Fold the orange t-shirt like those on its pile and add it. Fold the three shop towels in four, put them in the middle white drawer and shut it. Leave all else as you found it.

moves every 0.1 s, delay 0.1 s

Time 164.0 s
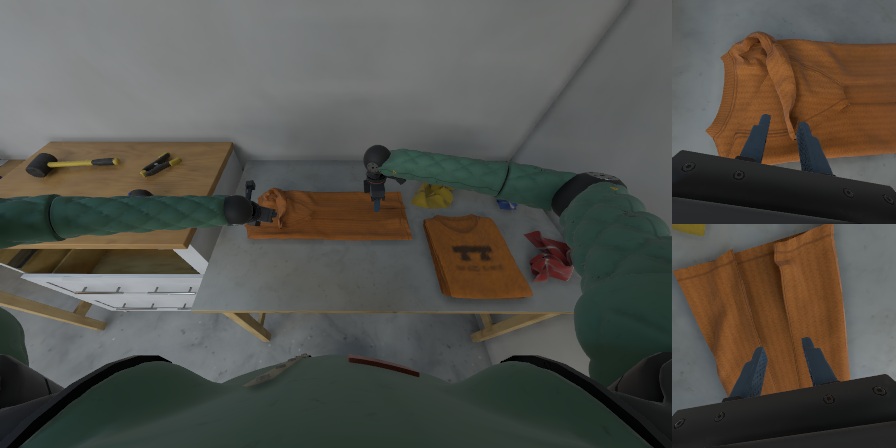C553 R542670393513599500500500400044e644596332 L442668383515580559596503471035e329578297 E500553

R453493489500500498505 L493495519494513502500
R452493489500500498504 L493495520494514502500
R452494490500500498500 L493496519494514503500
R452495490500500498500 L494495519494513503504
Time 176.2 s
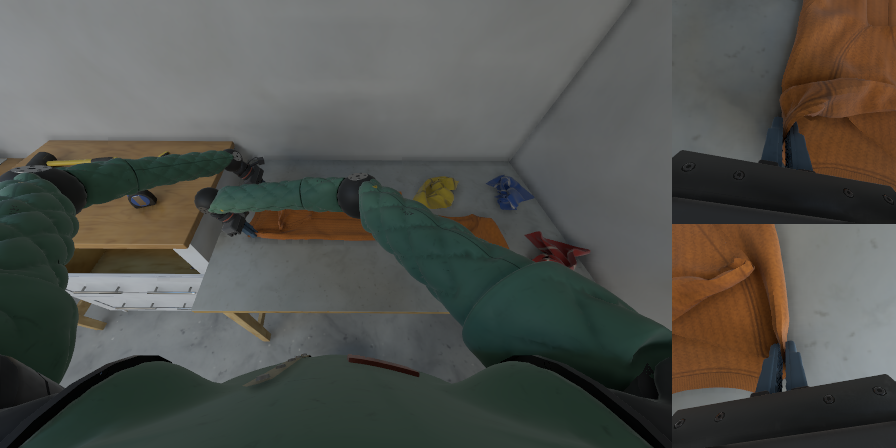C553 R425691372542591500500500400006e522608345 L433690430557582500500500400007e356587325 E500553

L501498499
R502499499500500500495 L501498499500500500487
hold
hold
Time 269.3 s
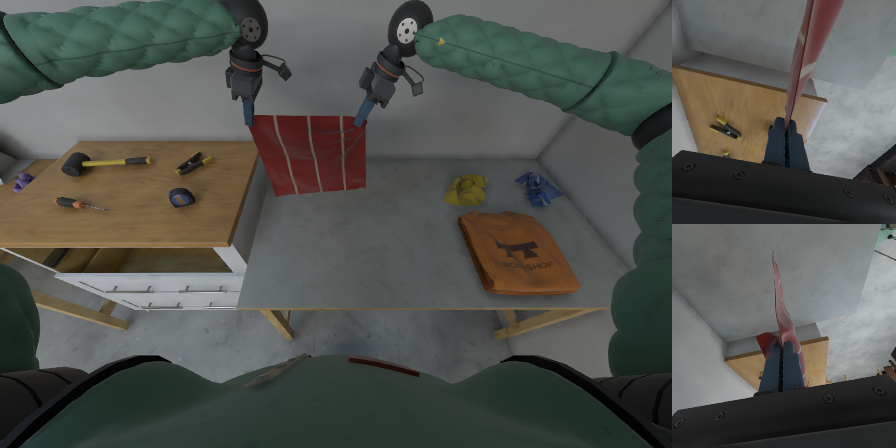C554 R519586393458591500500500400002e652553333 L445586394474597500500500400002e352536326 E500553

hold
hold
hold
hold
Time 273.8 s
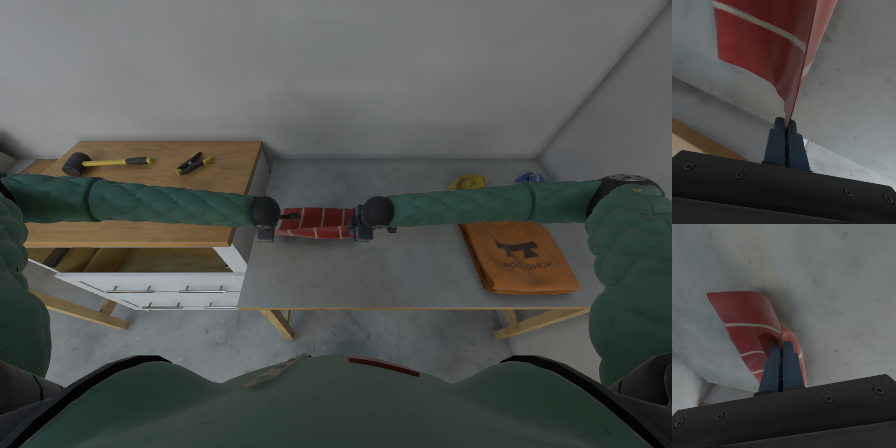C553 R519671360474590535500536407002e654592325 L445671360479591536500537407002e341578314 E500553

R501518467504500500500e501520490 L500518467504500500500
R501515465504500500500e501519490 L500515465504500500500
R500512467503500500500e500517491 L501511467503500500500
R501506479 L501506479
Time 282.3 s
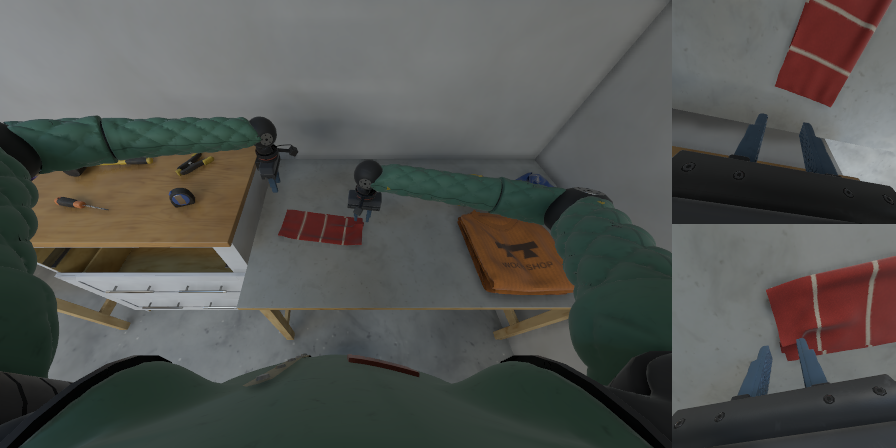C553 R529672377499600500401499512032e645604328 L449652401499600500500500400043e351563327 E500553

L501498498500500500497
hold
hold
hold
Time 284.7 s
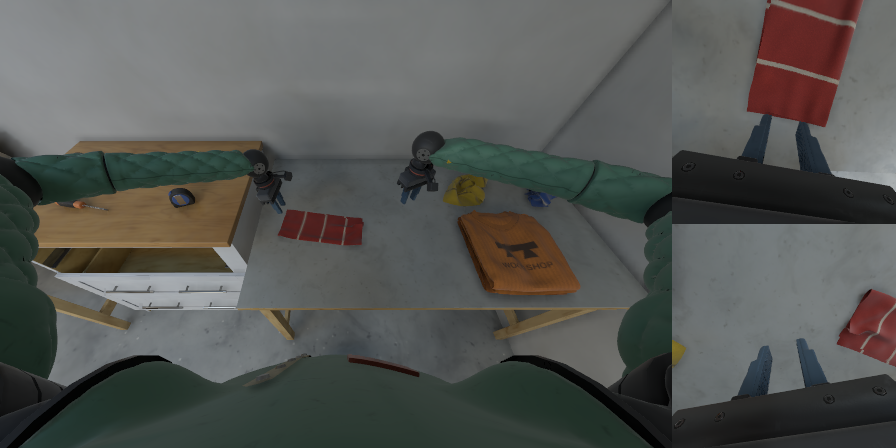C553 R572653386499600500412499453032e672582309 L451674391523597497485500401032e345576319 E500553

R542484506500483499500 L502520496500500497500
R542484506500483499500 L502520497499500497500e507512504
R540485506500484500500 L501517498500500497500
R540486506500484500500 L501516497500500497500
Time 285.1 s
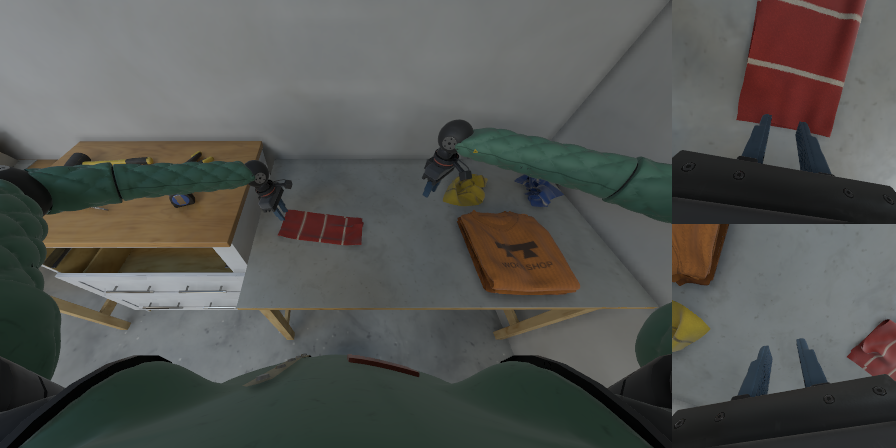C553 R589647389500600500427500432032e679577300 L452683390527596496485500401032e345581319 E500553

R537489504500483500500 L500513497
R533490504500483500500 L500509499500500499500
R533491505501484500500 L500508499
R531492505501484500500e503493496 L499506499
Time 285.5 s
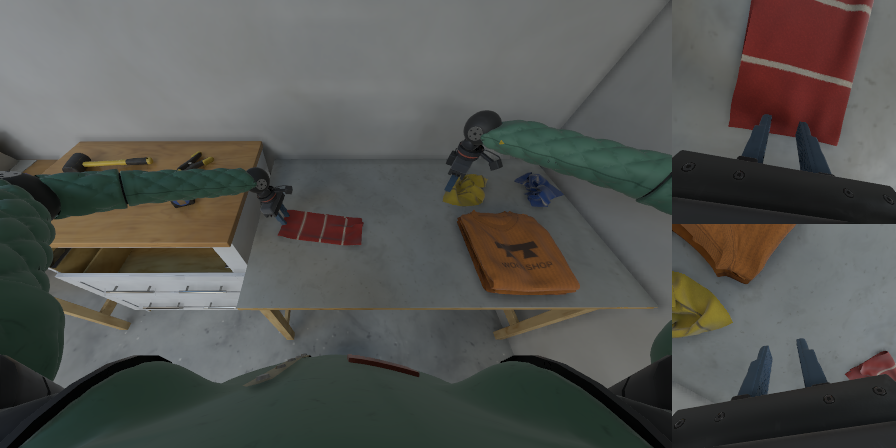C553 R606643392499600500446499416032e684573292 L452689390530595495485500401032e346585318 E500553

R528494504500484499500 L499503499
R523495503500485499500 L499502499500500500493
R519497502500488500500
R517498502500492500500 L499500499500500500490
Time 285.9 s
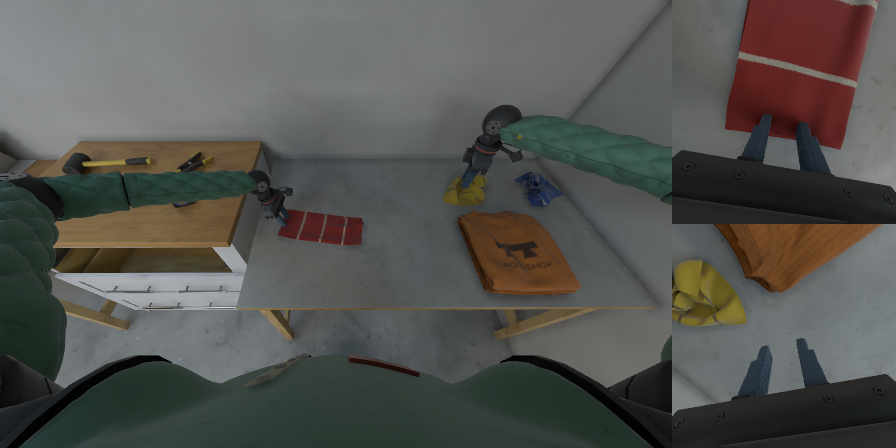C553 R618640394500600500468500405032e686569287 L452691390530595495484500401032e346586319 E500553

R515499502500493500500
R514498502500493500500 L499500499500500500492
R513498501500494500500
R513498501501494499500 L499500499500500500495
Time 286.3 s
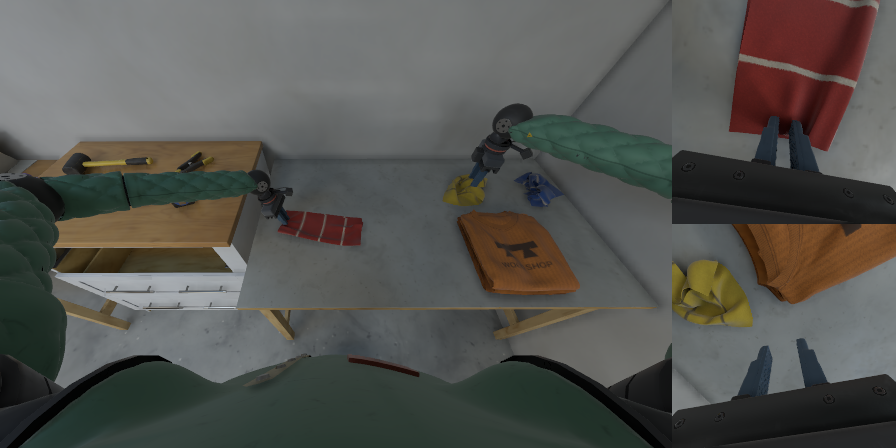C553 R626640395499600500479499402032e688569285 L452691390530595495484500401014e346586319 E500553

R511498501501493499500
R510498501500493500500 L499500499500500500497
R508498500500494500500
R506498500500494500500
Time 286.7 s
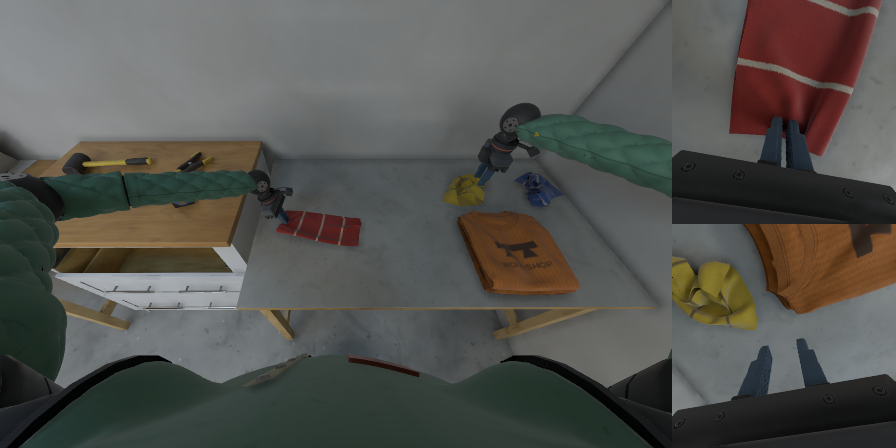C553 R631640396500600500489500401032e688568284 L452691390530595495484500401007e346586319 E500553

R504498500500493500500
R502498500500494500500
R500498499500496500500
hold
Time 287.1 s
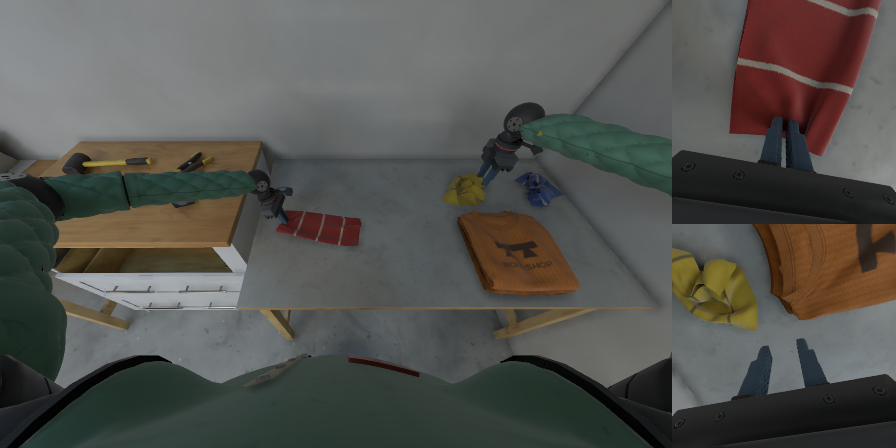C553 R634640397499600500499500400032e689568283 L452691390530595495484500401007e346586319 E500553

hold
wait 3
R497498499
hold
hold
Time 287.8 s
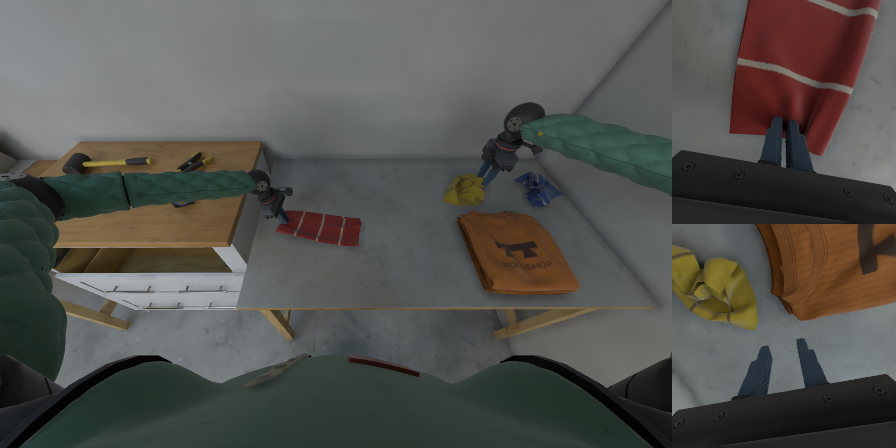C553 R633640397499600500500500400032e689568283 L452691390530595495484500401007e346586319 E500553

hold
L500493499501500502500
L501485499501500505500
L502482499501500506500e507489511
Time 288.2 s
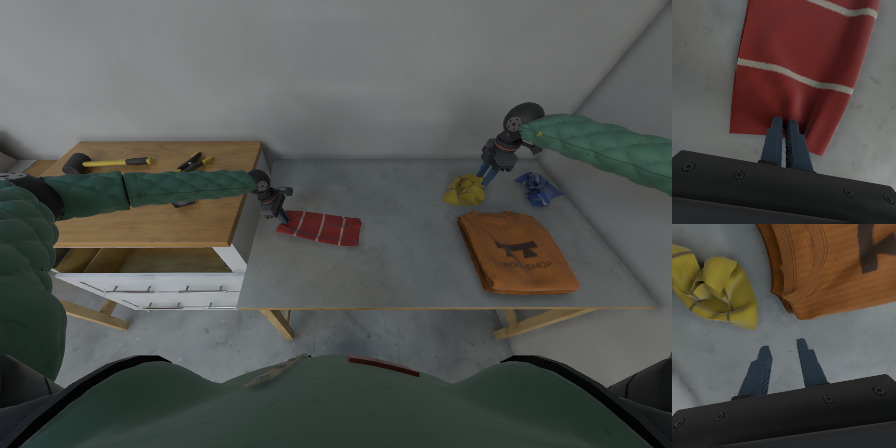C553 R633640397499600500500500400032e689568283 L452690390529596495484500401005e346586319 E500553

L502481498501500506495e508488512
L502481498501500506500
L502482498501500506500
L501488499
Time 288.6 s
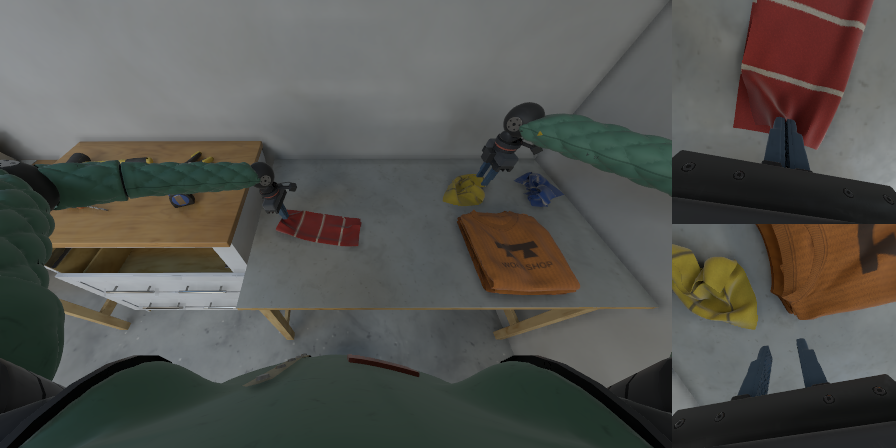C553 R633640396499600500500500400032e689568283 L453682389520598497484500401002e347580322 E500553

hold
hold
hold
L499499499
hold
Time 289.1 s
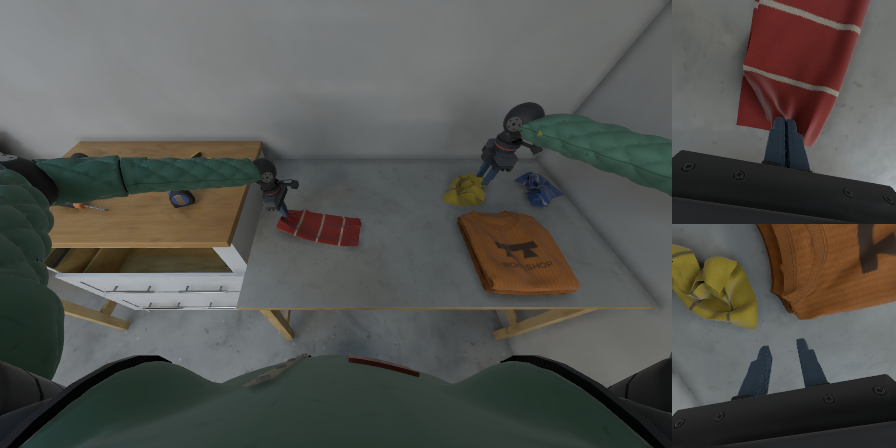C553 R633640396499600500500500400032e689568283 L454680389517598497484500401002e348578323 E500553

hold
R499498499
hold
L498499499
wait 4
L501504495501500502500
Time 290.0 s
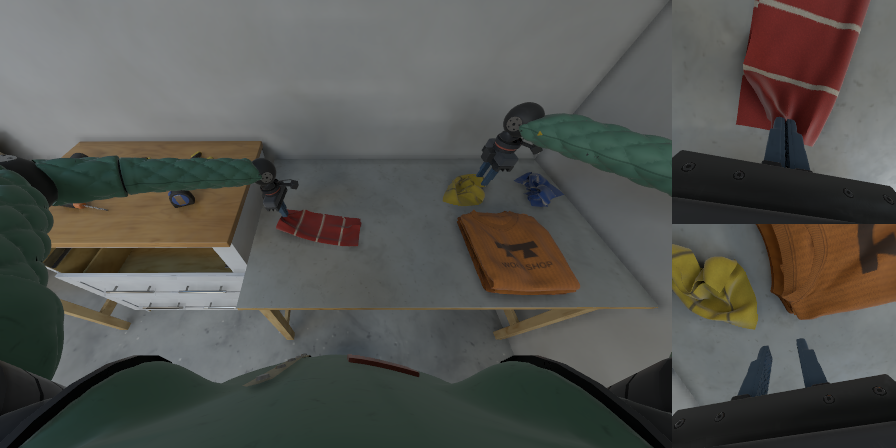C553 R633640396499600500500500400032e689568283 L454680389517598497484500401002e348578322 E500553

L502510491501500504500
L502512489501500505500
L502511491501500505500
L501510493501500505500
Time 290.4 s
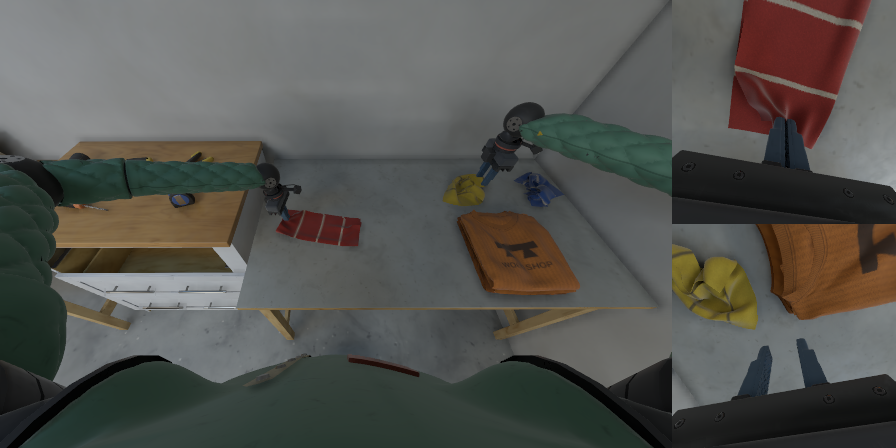C553 R633640396499600500500500400032e689568283 L455683387513599498484500401002e349580324 E500553

L501510494500500504500
L500509495500500504500
L499507497501500504500e511501510
L500505502501500504500e512501511
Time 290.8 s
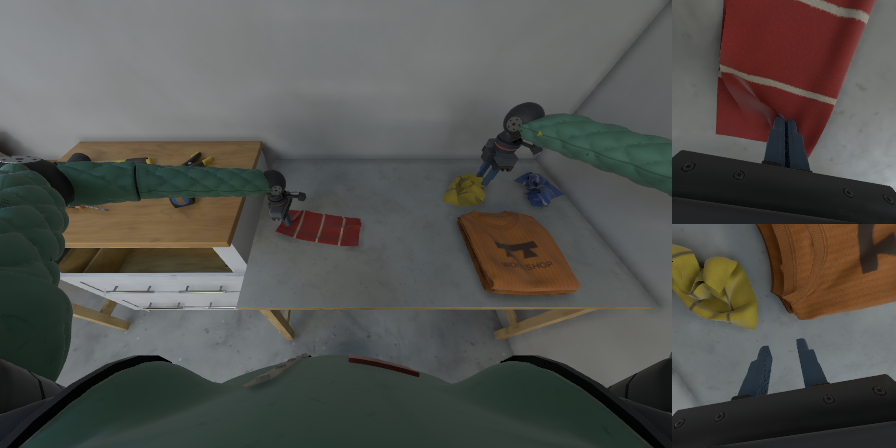C553 R633640396499600500500500400032e688568283 L455688385506600499484500401002e352582326 E500553

L500503507501500503500e513503511
L500503511500500502500
L500502512500500502515
L499502509501500502507
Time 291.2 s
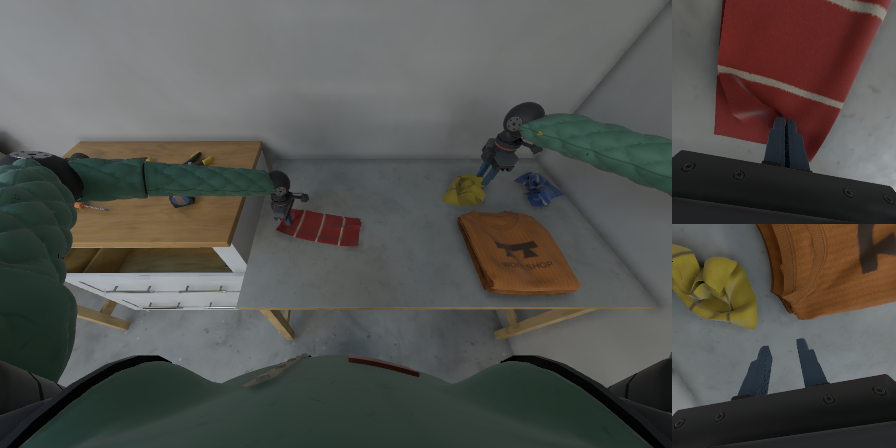C553 R633640396499600500500500400032e688568283 L456690387501600499484500401002e355581329 E500553

L499502504501500501513
hold
hold
L499498499
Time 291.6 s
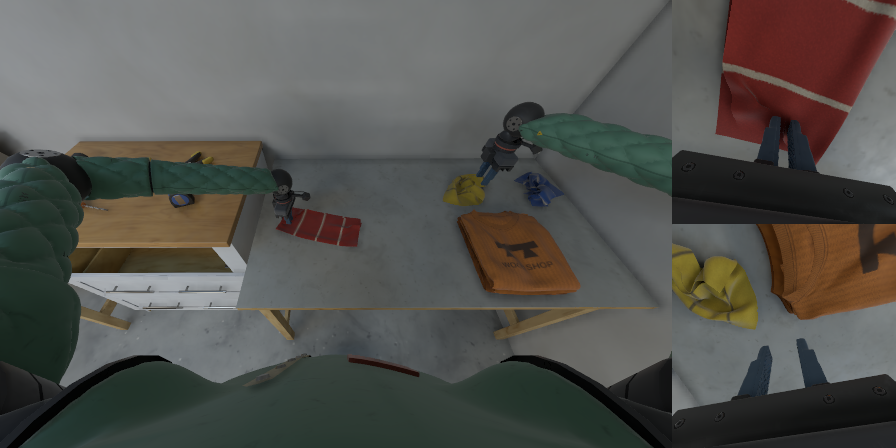C553 R633640396499600500500500400032e688568283 L456691390499600500484500401017e357581330 E500553

L499499499500500500510
hold
L499499499500500500509
hold
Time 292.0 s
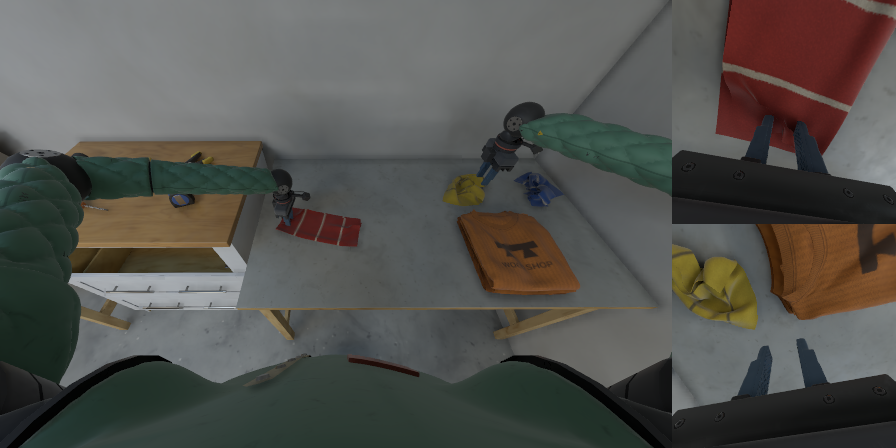C553 R633640396499600500500500400032e688568283 L456691390499600500484500401027e357581331 E500553

L499499500500500500510
hold
L499498499500499499503
L499497499500495499500
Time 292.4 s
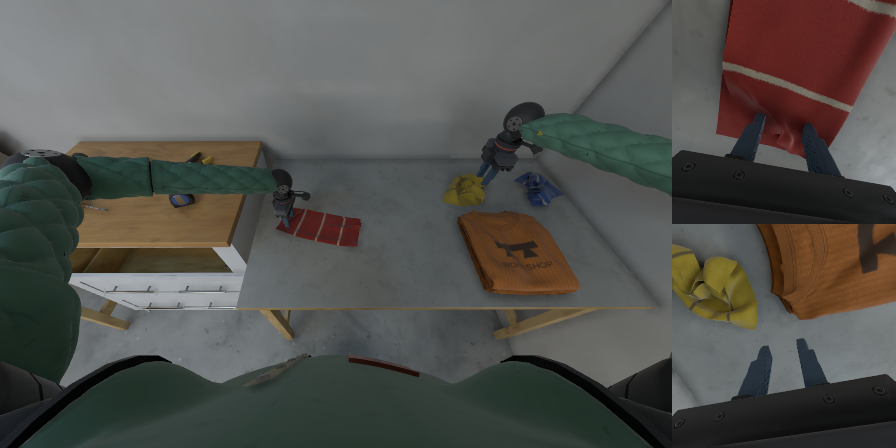C553 R633640396499600500500500400032e688568283 L456691390499600500484500401046e358581331 E500553

L499496499500491500497
L498493499500487500500
L498490499501483500500
L497488498501482500500
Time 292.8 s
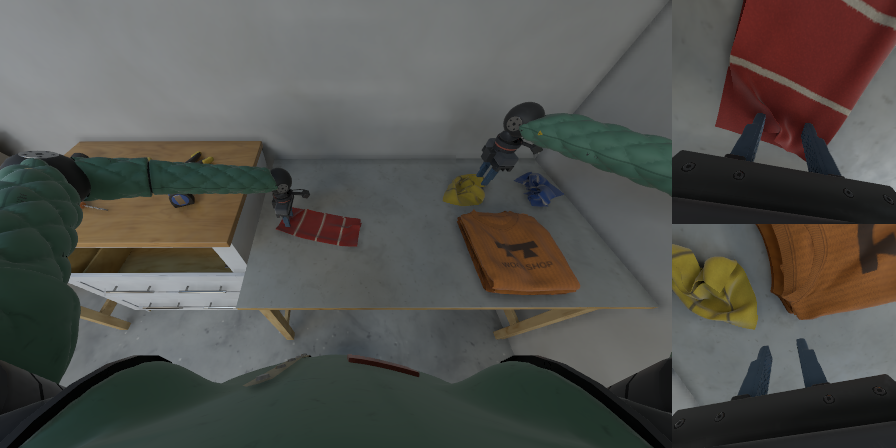C553 R633640396499600500500500400032e688568283 L455690390500600500497500400046e357582330 E500553

L496487498500482500500e500496501
L495486499500482500500e500496501
L496486499500483500500
L496487499500482500503
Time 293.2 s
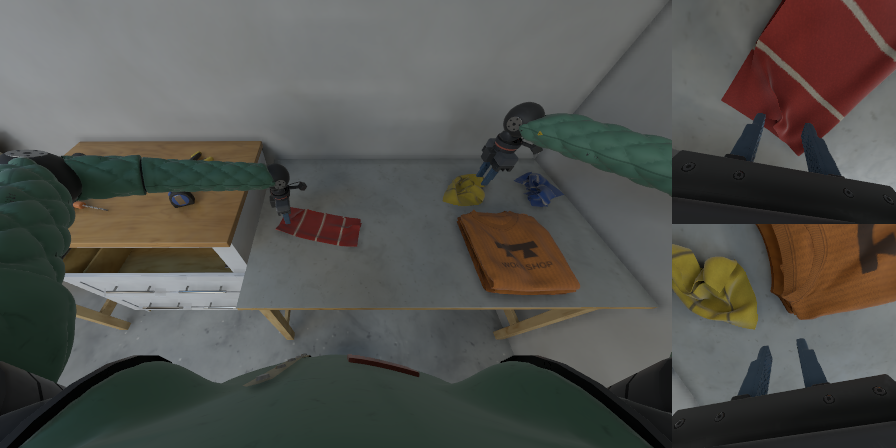C553 R633640396499600500500500400032e689568283 L454684390500600500524501403046e354580328 E500553

L497488499500482500500
L497491498500482500500
L498493498500483500494
L498494499500483500500
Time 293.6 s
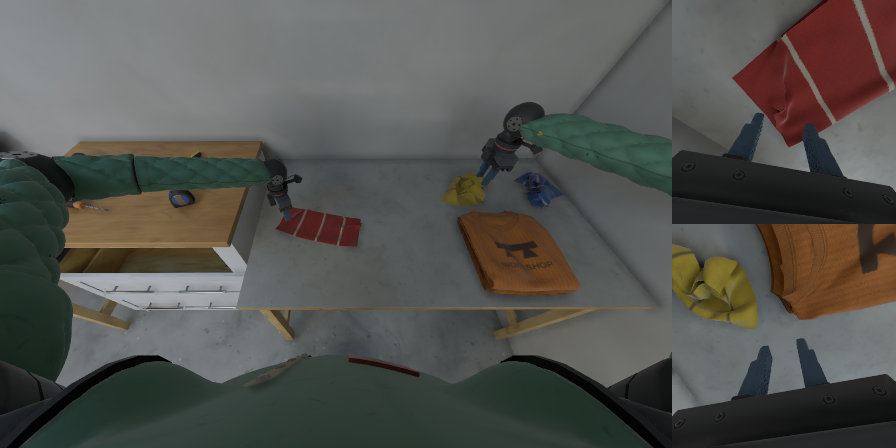C553 R633640396499600500500500400032e689568283 L453680390499600500549500413049e352580327 E500553

L497495499500482500500e502500502
L497496499500482500500
L498496499500483500500
L498496498500482500500
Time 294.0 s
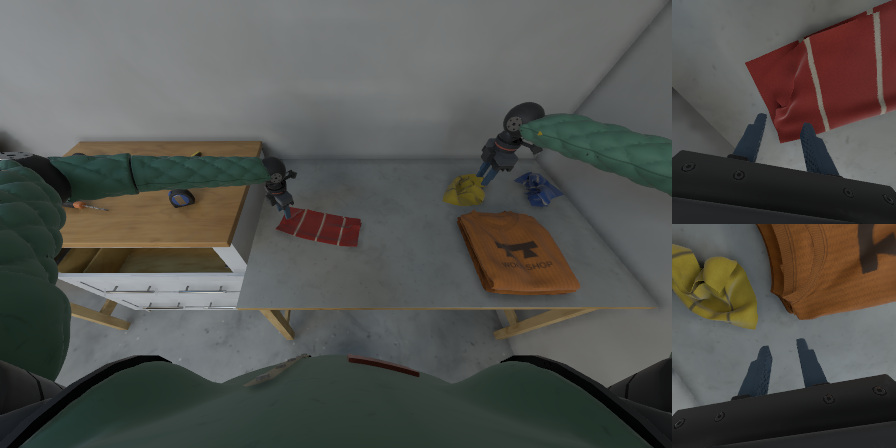C553 R633640396499600500500500400032e689568283 L452678390499600500571501429043e352580326 E500553

L498495498500482499503
L499496498500483499500
L499497498500483500494
L499497499500483500500e504503503
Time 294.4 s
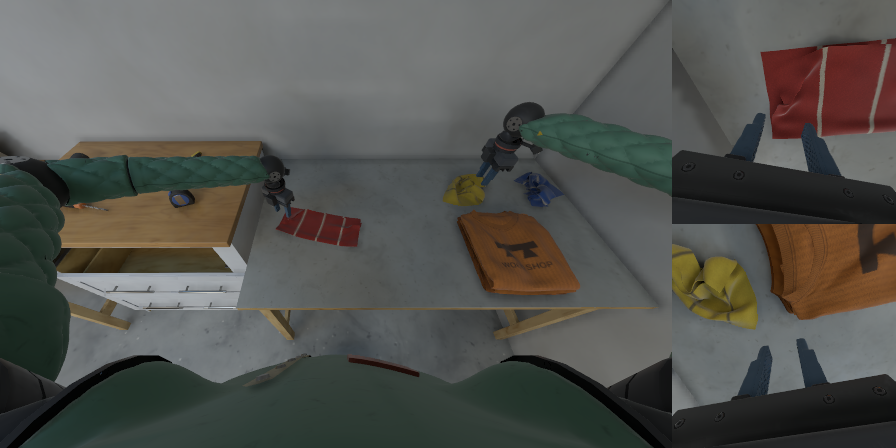C553 R633640396499600500500500400032e689568283 L452677389500600500587500451046e350581324 E500553

L499497499500482500500
L499497498500483500500
R499498499 L499498498500484500500
L499499499501490500500
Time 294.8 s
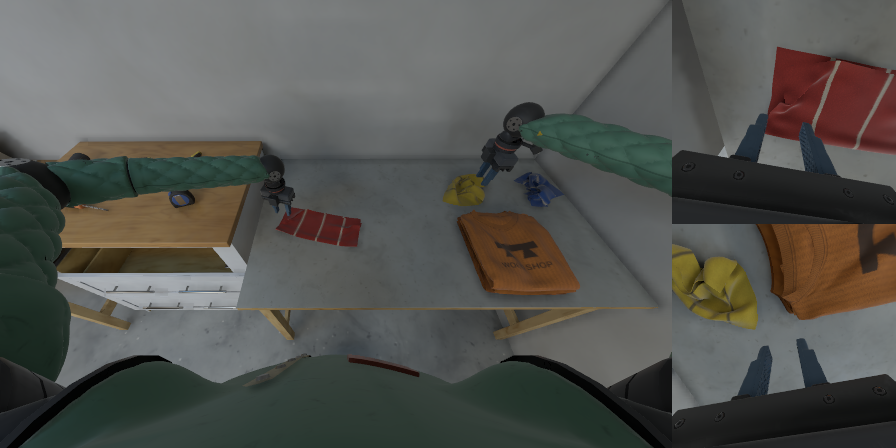C553 R633640396499600500500500400032e688568283 L452676389500600500597500476040e350582324 E500553

hold
hold
L502504504500501500488
L504510511500502500476
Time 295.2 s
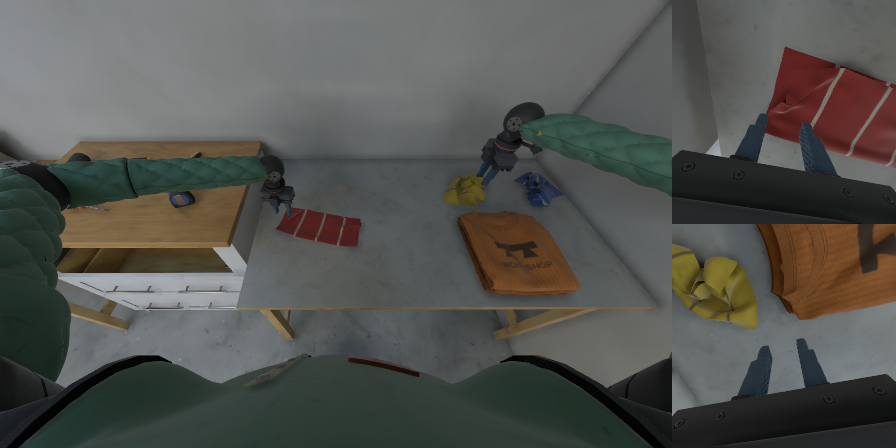C553 R633640396499600500500500400032e689568283 L452676389500600500599500484040e350583324 E500553

L506513514500502500500
L506512514500502500481e518508514
L505512514500502500500e518506514
L505512513500503500500
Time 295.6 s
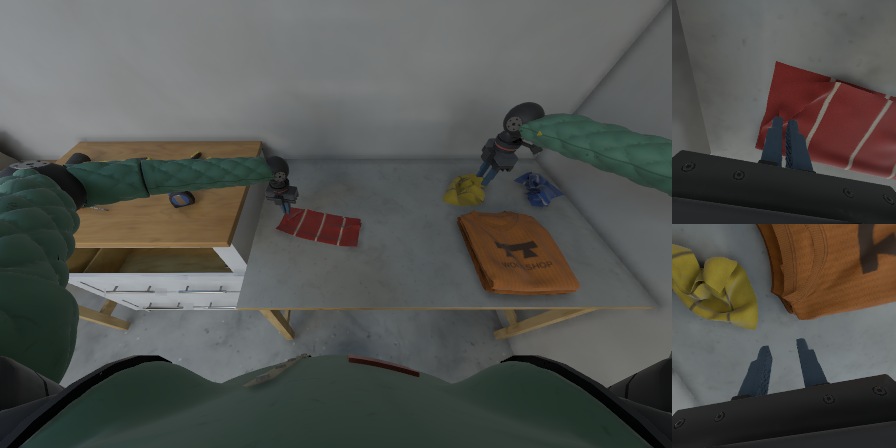C553 R633640396499600500500500400032e688568283 L454682395499600500598500482003e355585327 E500553

L504513509
L502513505
L501514503
L501514502
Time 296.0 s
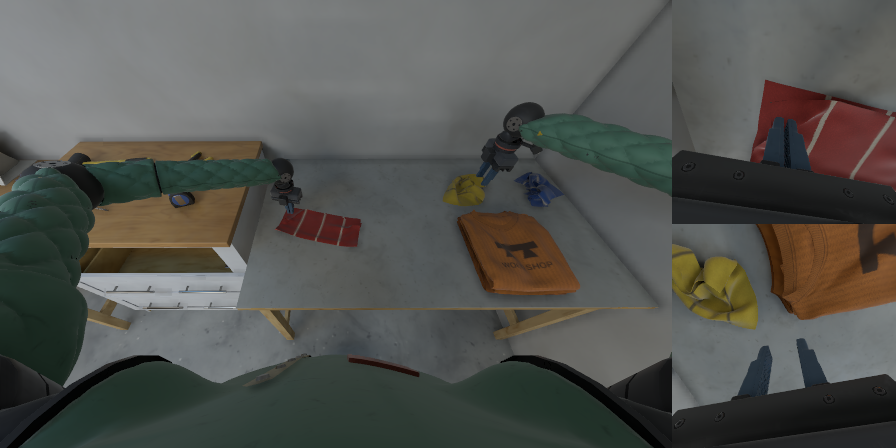C553 R633640396499600500500500400032e688568283 L456688399499600500598500479003e359588330 E500553

L501508504
L501502506
L502498506
L501499505
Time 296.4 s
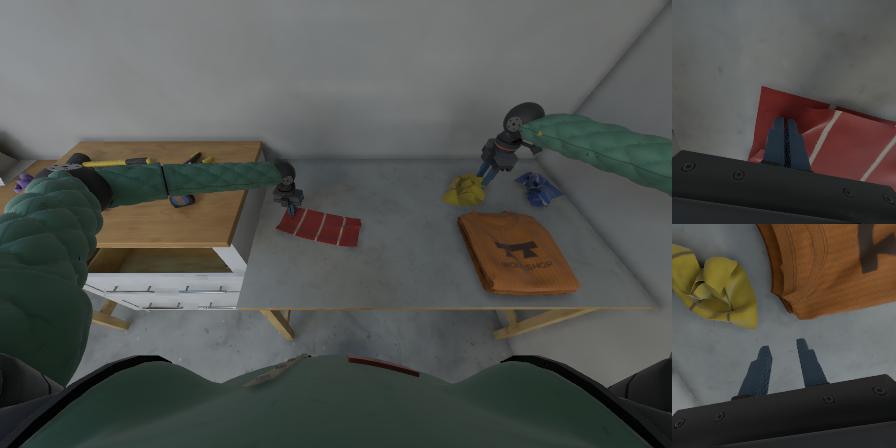C553 R633640396499600500500500400032e688568283 L457692402499600500598501479003e362591331 E500553

L500499506
L500499506
L501499505
L501497505501500500513
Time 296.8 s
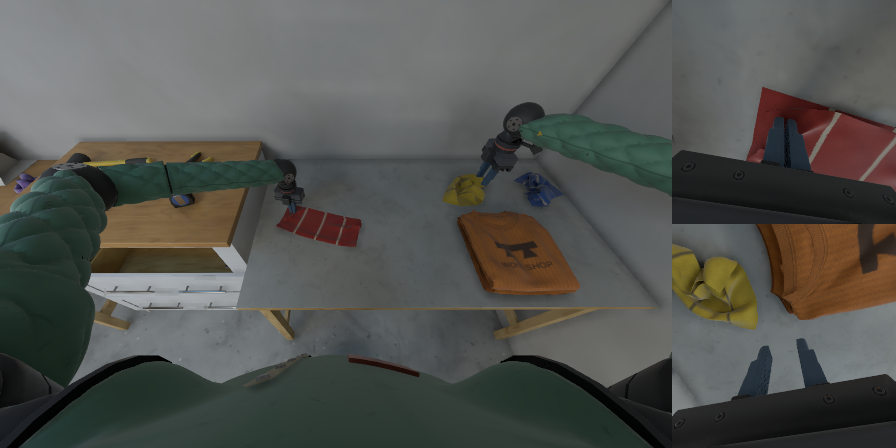C553 R633640396499600500500500400032e688568283 L458692404499600500598501479003e363591333 E500553

L500488502e505495506
L498479497500500500520e499489503
L495478487
L492481478500500500507
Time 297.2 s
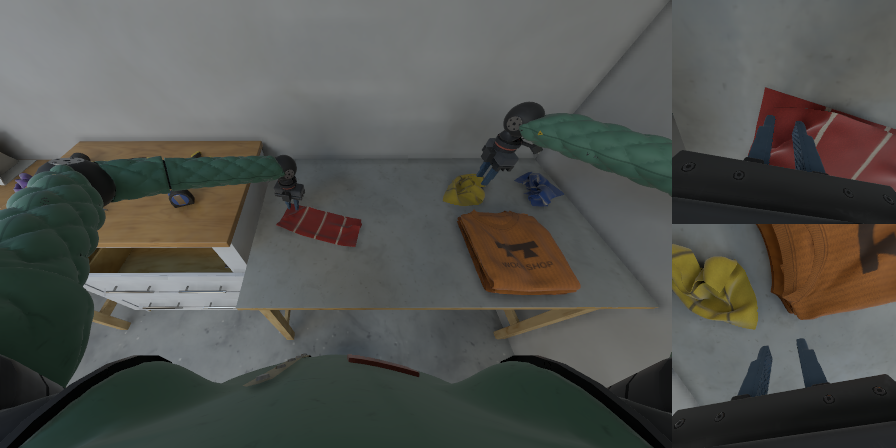C553 R633640396499600500500500400032e688568282 L458687405499600500598501479023e363588333 E500553

L490484474
L492486476
L495491485
hold
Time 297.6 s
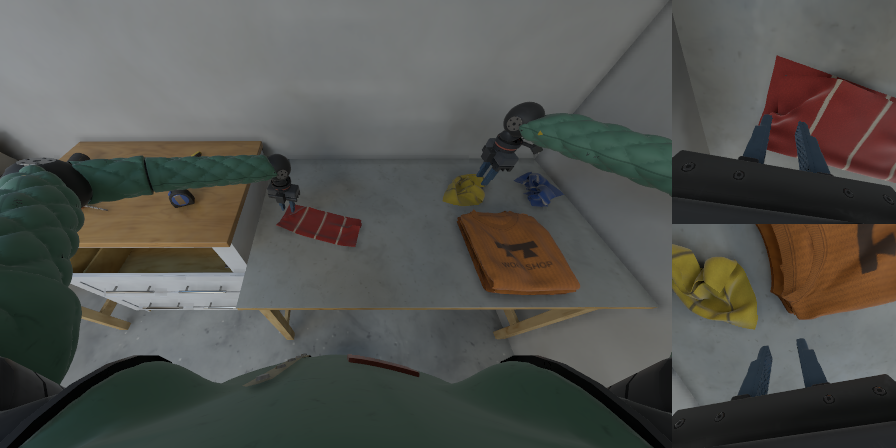C553 R633640396499600500500500400032e689568283 L455680396499600501598501479030e355584328 E500553

hold
hold
L500508505500502499504
L502516511500504499508
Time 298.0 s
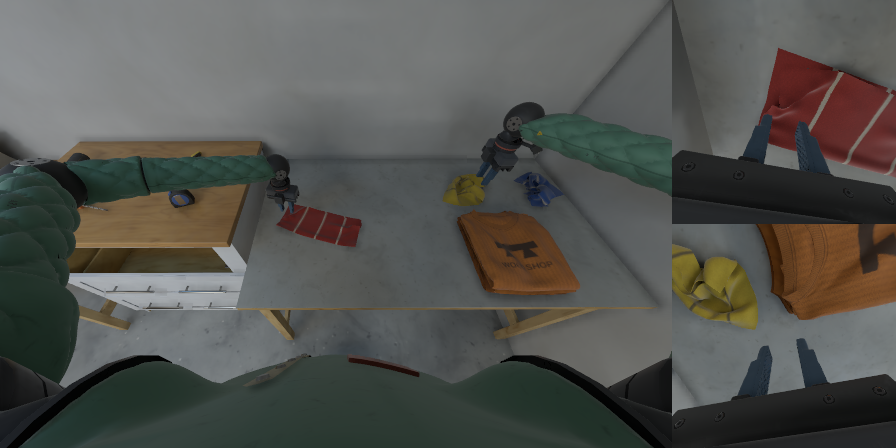C553 R633640396499600500500500400032e688568283 L455680395499600500598501479030e355584327 E500553

L503520514500505499500e519510513
L503518514500505499500
L501514508500504500500
L500510502
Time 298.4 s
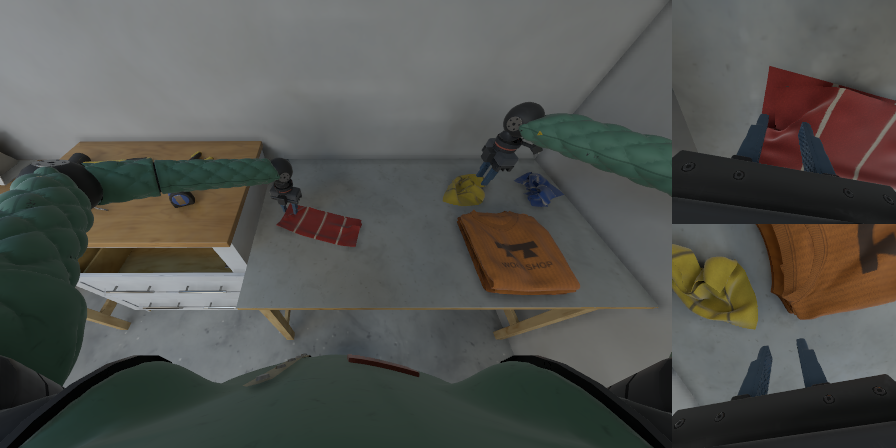C553 R633640396499600500500500400032e688568283 L456688401501600500596499473038e360588331 E500553

L500507499
L499506498
L499504498
hold
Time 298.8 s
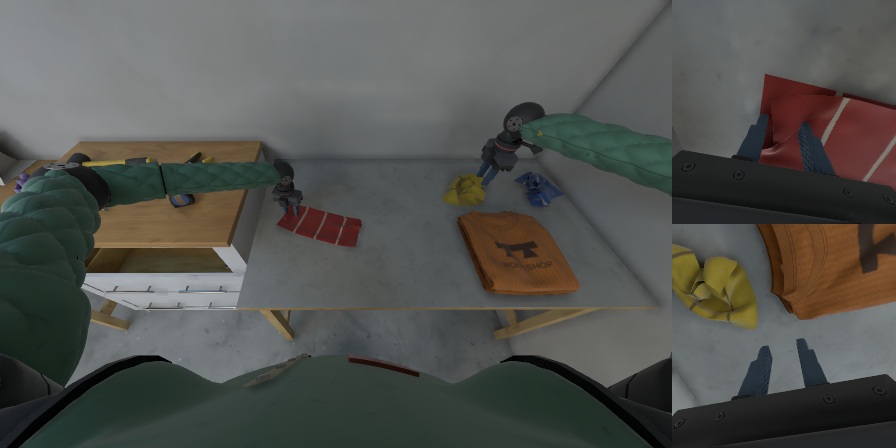C553 R633640396499600500500500400032e688568283 L456692401500600500596500471038e361590331 E500553

L499502499
L499502499500500500493
hold
hold
